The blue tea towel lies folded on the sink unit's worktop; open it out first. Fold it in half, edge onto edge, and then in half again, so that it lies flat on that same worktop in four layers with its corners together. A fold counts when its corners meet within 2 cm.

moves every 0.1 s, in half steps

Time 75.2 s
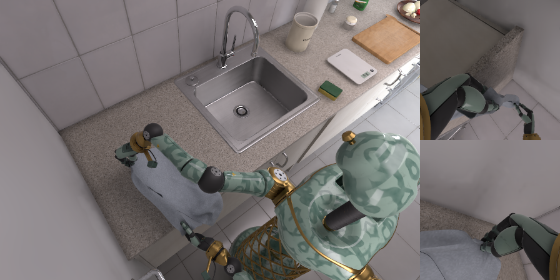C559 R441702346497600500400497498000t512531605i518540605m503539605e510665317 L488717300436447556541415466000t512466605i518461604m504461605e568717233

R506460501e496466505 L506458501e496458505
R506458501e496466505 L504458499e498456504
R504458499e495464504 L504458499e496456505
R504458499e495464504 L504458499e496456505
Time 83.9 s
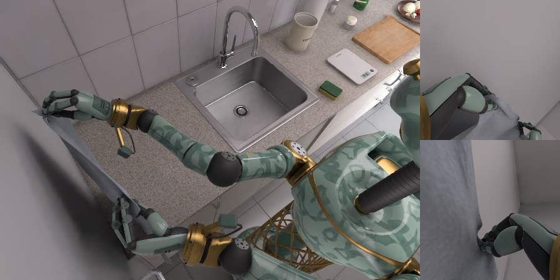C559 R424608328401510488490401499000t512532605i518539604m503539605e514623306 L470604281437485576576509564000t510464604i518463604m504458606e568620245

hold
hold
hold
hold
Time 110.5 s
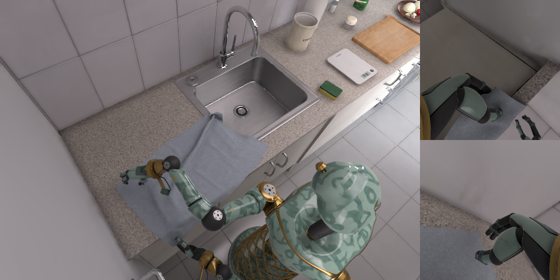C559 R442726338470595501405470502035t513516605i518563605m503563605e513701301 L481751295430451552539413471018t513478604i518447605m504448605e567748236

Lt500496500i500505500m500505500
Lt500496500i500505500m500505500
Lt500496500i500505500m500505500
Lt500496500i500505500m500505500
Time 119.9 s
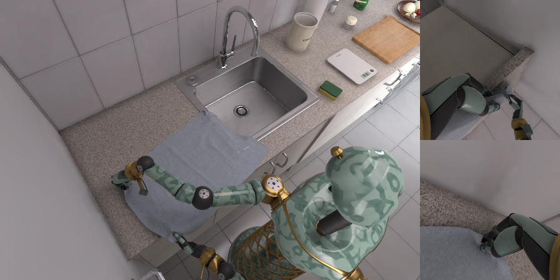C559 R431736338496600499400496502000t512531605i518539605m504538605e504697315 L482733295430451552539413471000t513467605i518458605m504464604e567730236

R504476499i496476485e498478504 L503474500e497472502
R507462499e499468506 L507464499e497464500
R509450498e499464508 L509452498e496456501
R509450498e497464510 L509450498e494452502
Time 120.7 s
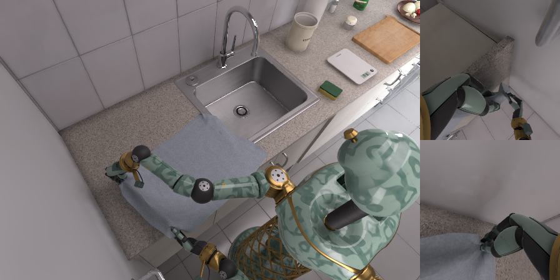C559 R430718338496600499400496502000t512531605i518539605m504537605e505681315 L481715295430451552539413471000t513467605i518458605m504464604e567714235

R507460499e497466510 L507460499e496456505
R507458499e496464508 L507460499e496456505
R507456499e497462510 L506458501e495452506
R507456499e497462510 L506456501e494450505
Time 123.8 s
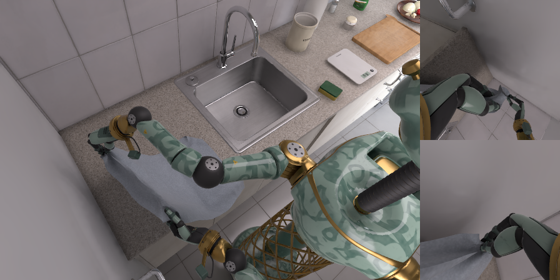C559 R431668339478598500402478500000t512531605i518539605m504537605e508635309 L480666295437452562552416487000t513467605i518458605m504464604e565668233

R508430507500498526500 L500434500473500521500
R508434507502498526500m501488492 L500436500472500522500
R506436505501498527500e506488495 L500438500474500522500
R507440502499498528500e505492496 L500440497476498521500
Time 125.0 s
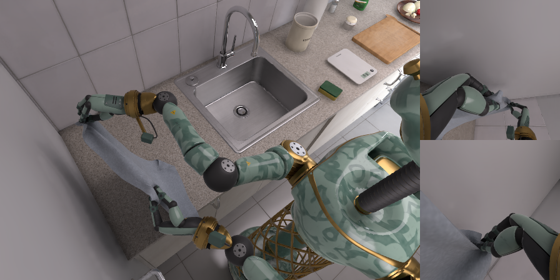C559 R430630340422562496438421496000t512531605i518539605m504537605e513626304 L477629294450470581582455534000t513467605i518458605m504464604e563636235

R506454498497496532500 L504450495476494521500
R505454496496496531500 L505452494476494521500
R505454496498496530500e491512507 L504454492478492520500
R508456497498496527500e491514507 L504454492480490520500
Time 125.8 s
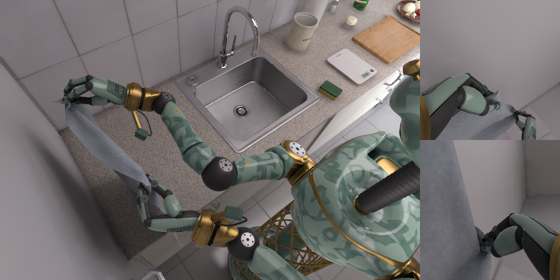C559 R430609339403523490477403498000t512532604i518539605m504537605e512627305 L476609292447484583585496553000t514467605i518458605m504465604e566624240

R506460495498496527500 L505460491482490519500
R505476496498498517500 L505476494490494513500
hold
R506498498
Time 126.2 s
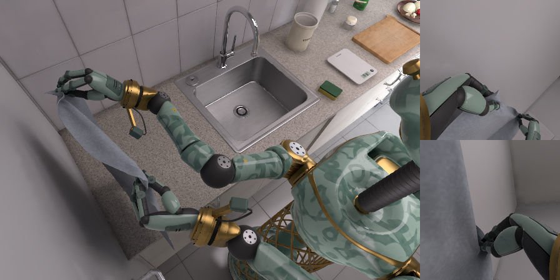C559 R430604338401510488490401499000t512532604i518539605m504537605e512627306 L476603291445486582582509556000t514467605i518458605m504465604e567623242

L509500498500500500500
hold
hold
L507502499
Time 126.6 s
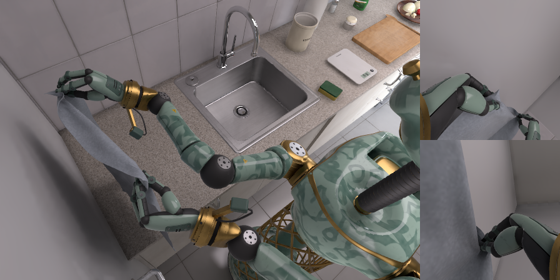C559 R430604338401510488490401498000t512532604i518539605m504537605e512627306 L476603291445486583582509556000t514466604i518458605m504465604e567622242

hold
hold
hold
hold
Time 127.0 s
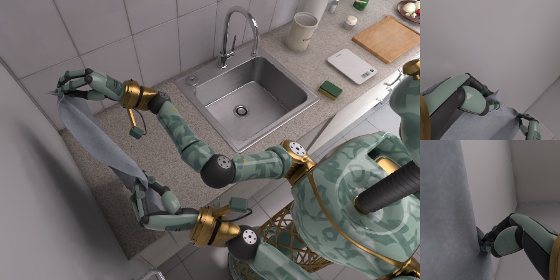C559 R430604338401510488490401499000t512532604i518539605m504537605e512627306 L476603291445486583582509556000t514466604i518458606m504465604e567622242

hold
hold
hold
Li496526484
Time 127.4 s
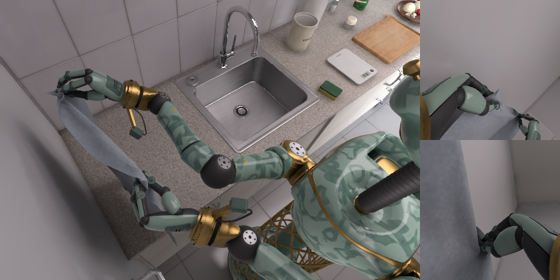C559 R430604338401510488490401498000t512532604i518539605m504537605e512627306 L476603291445486583582509556000t514466604i518458606m504465604e567622242

hold
hold
hold
hold
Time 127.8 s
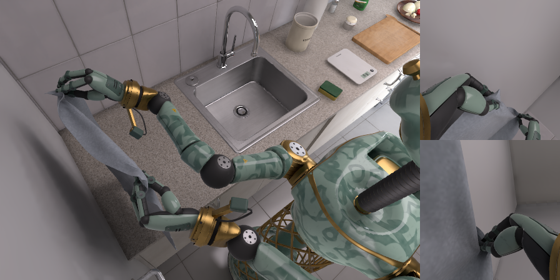C559 R430604338401510488490401498000t512532604i518539605m504537605e512627306 L476603291445486583582509556000t513465604i518457606m504465604e567622242

hold
hold
hold
hold
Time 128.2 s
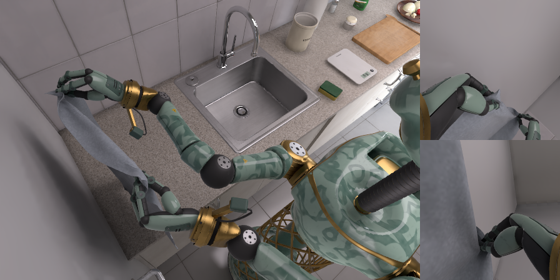C559 R430604338401510488490401498000t512532604i518539605m504537605e512627306 L476603291445486583582509556000t513465604i518457606m504465604e567622242

hold
hold
hold
hold
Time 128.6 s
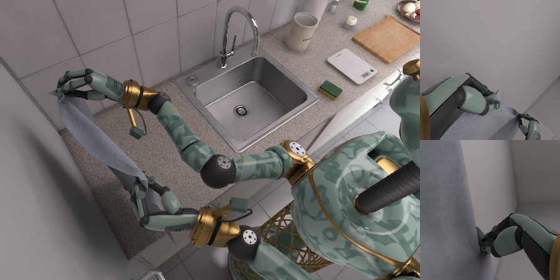C559 R430604338401510488490401498000t512532604i518539605m504537605e512627306 L476603291445486583582509556000t514465604i518458606m504465604e567622242

hold
hold
hold
hold
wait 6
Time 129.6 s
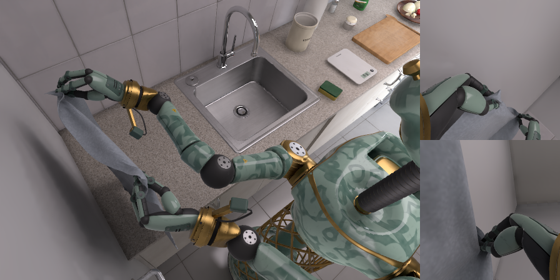C559 R430604338401510488490401498000t512532604i518539605m504537605e512627306 L476603291445486583582509556000t515463604i518456606m504465603e567622242

hold
Lt503469480m501507495
Li496530483
hold
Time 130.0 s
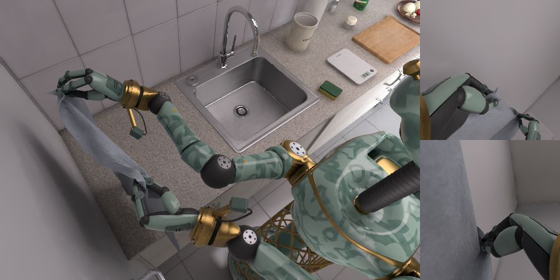C559 R430604338401510488490401498000t512532604i518539605m504537605e512627306 L476603291445486583582509556000t515460602i519455606m504469601e567622242

hold
hold
hold
hold
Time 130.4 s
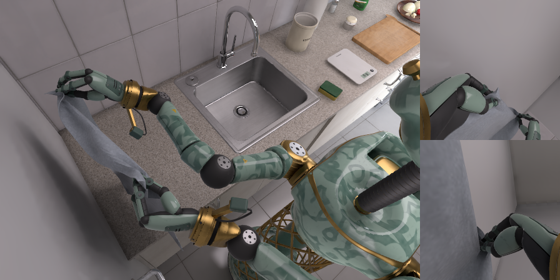C559 R430604338401511488490401498000t512532604i518539605m504537605e512627306 L476603291445486583582509556000t515460602i519454606m504469601e567622242

hold
hold
hold
hold
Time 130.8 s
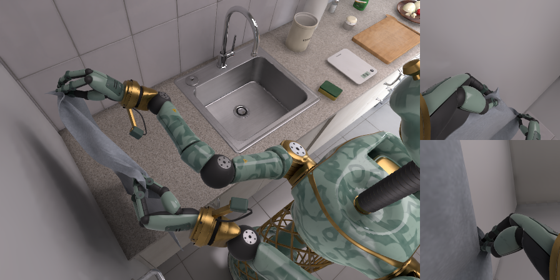C559 R430604338401510488490401498000t512532604i518539605m504537605e512627306 L476603291445486583582509556000t515460602i519454606m504469601e567622242

hold
hold
hold
hold
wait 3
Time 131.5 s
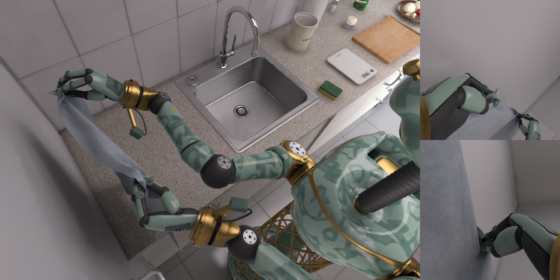C559 R430604338401510488490401498000t512532604i518539605m504537605e512627306 L476603291445486583582509556000t515460602i519454606m504469601e567622242

R517514512500498497500 L512514506498502497500
R531528527502496493500 L516528511498506494500
R539528533501494492500 L518532514498508494500
R539526533501494492500 L519528515498506494500
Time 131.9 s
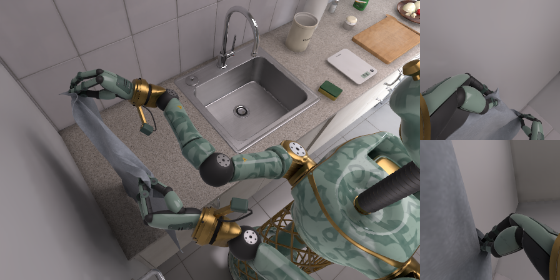C559 R434608343402515486485401498000t512532604i518539605m504537605e511627308 L477608293448489585584507553000t515460602i519454607m504469601e567623240

R540522535503492490500e490504526 L522524516496506495500
R544518537503488488500e489502531 L522520516498508497500
R545514538503488488500e490498539 L524518517498510497500
R545512538501488489500 L525516519498510497500
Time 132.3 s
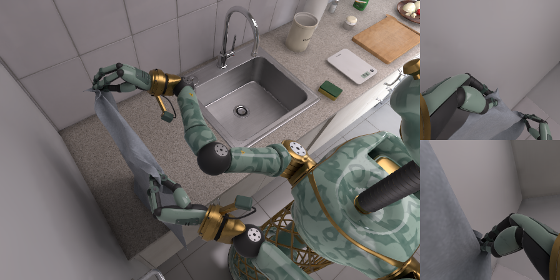C559 R443613351405523479477403494000t512532604i518539605m504537605e509626314 L481613297452493588588506548000t514460603i519454607m504469601e567624238

R545512538501488489500 L523516520499508496500
R547512537503488488500 L525516519499508496500
R550514537506484488500 L526516520498510497500
R550514537506482488500 L526518520498510497500
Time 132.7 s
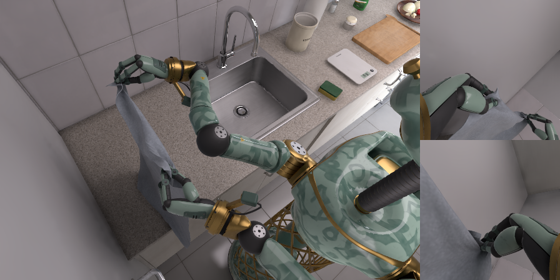C559 R453617359410533470469405489000t512532604i518539605m504538605e509624325 L485616302458495591591504542000t514460603i519454607m504469601e567624237

R551516539503482488500 L527522522496510495500
R548516536504484489500e516482563 L528520519496510495500
R532510521504490495500e519478541 L519512511
R515502503502496499500
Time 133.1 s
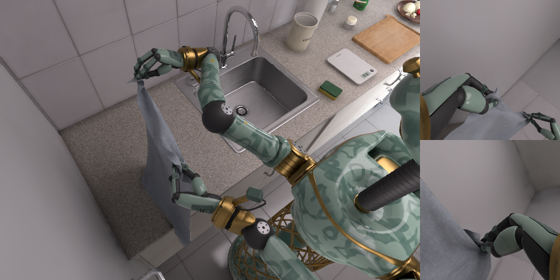C559 R462620366417540462464408483000t512532604i518539605m504538605e512620337 L490620306464498593593502536000t514460603i519454607m504469601e567625236

L505500496500502500500
hold
hold
hold
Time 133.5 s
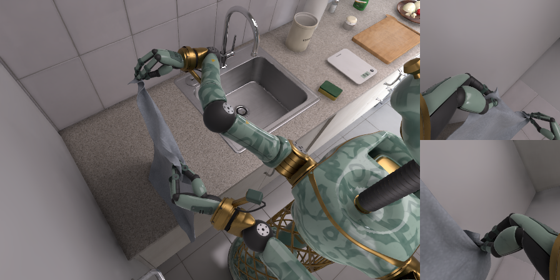C559 R461620365417540462464408483000t512532604i518539605m504538605e512620336 L489620306465498593593502535000t514460602i519454607m504469601e567625236

R505498504500500500500
hold
hold
hold
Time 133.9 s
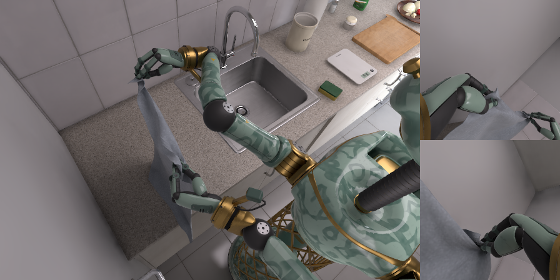C559 R462620366417540462463409483000t512532604i518539605m504538605e512620337 L490620306465498594593502535000t514460602i519454607m504469601e567625236

hold
hold
hold
hold
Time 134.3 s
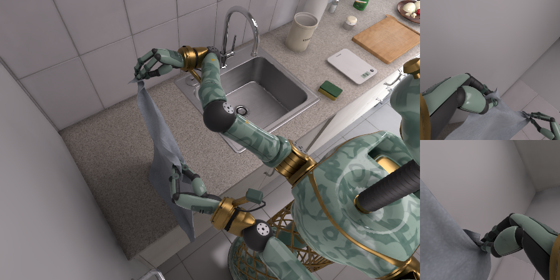C559 R461620366417540462463409483000t512532604i518539605m504538605e512620337 L490620306465498594593502535000t514460602i519454607m504469601e567625236

hold
hold
L507500499
hold
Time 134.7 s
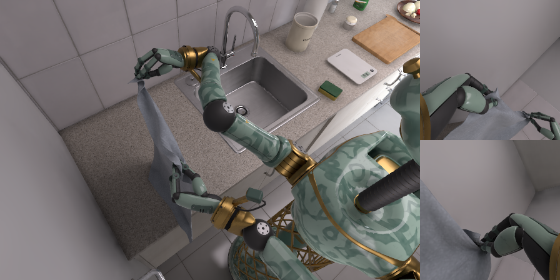C559 R461620366417540462463409483000t512532604i518539605m504538605e512620337 L490620306465498594594502535000t514460602i519454607m504469601e567625236

hold
hold
hold
hold
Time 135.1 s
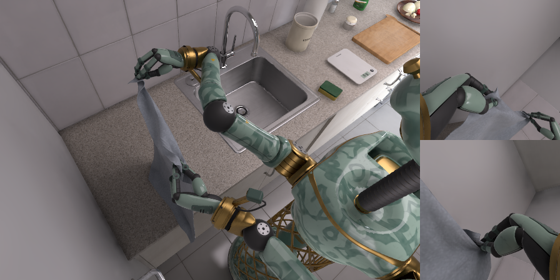C559 R461620366417540462463409483000t512532604i518539605m504538605e512620337 L490620306465498594593502535000t514460602i519454607m504469601e567625236

hold
hold
hold
hold
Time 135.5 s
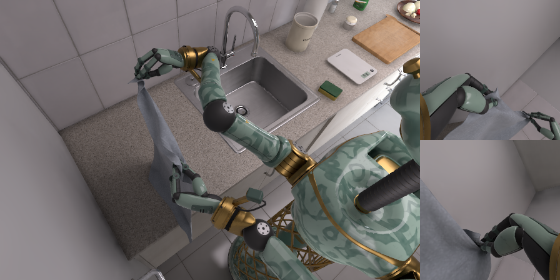C559 R461620366417540462463409483000t512532604i518539605m504538605e512620337 L490620306465498594594502535000t514460602i519454607m504469601e567625236

hold
R493464488496508508500 L505464496504496505500
R480430478494514518500 L502430493506490511500
R475420468492518522500 L501422489507490512500
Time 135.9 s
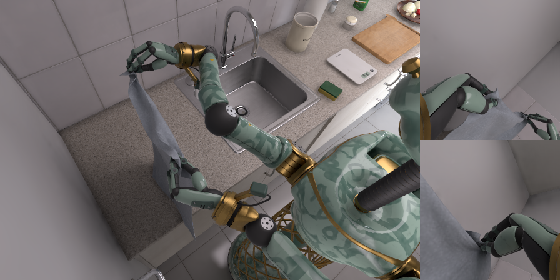C559 R458610363411532466470405488000t512532604i518539605m504538605e513617332 L489611305461494592592505540000t514460602i519454607m504469601e569621237

R472426464492518522500 L499426483509490511500
R464440457493518521500 L493438478507488509500
R456454450494516522500 L486450473505486509500
R453462446494516522500 L480460468505486509500
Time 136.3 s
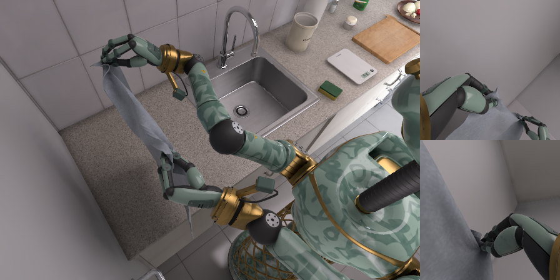C559 R448597354404516477485401496000t512532604i518539605m504538605e515615320 L486597300453487587587510548000t514460602i519454607m504469601e571617242

R449466444496516521500e493524452 L477466464505486509500
R448468439496514521500 L479468463505486509500
R453472443496514521500 L481470466505486509500
R476482466497510512500 L494480479504490505500
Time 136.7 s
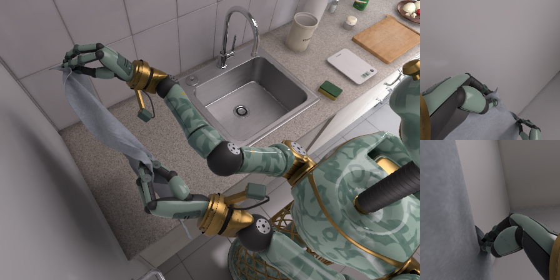C559 R436591342401501487499400500000t512532604i518539605m504537605e515619310 L479591292446481582581513557000t514460602i519454607m504469601e570617245

hold
hold
hold
R506498501
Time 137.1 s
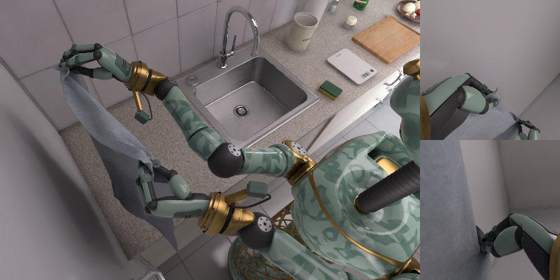C559 R436590342401501488499400500000t512532604i518539605m504537605e515620309 L480590293445481581581513557000t514460602i519454607m504469601e570616246

hold
R502500496 L505504494
L505506494
L506504495
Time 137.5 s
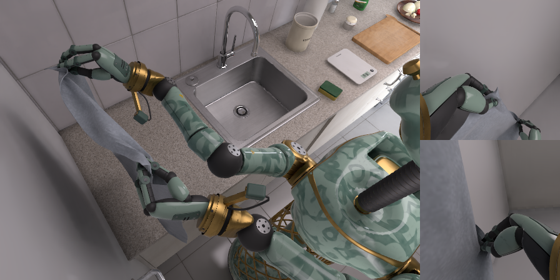C559 R436590341401501488499400500000t512532604i518539605m504537605e515620309 L479590292445481581581513557000t514460602i519454607m504469601e570617245

hold
hold
hold
hold
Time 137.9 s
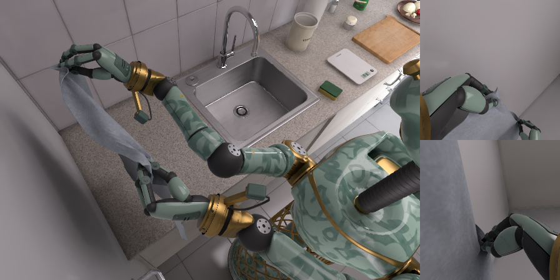C559 R436590342401501488499400500000t512532604i518539605m504537605e515620309 L479590292445481581581513557000t514460602i519454607m504469601e570617245

hold
hold
hold
hold
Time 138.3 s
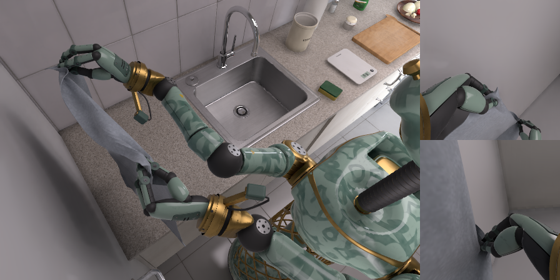C559 R436590341401501488499400500000t512532604i518539605m504537605e515620309 L479591292445481581581513557000t514460602i519454607m504469601e570617245

hold
hold
hold
hold
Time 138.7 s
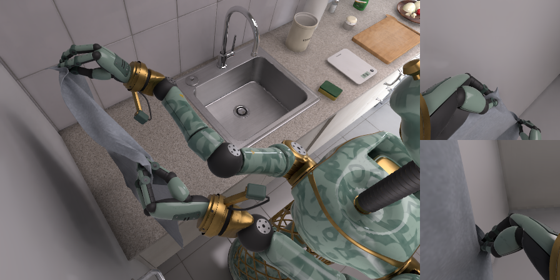C559 R436590342401501488499400500000t512532604i518539605m504537605e515620309 L479590292445481581581513557000t514460602i519454607m504469601e570617245

hold
hold
hold
hold
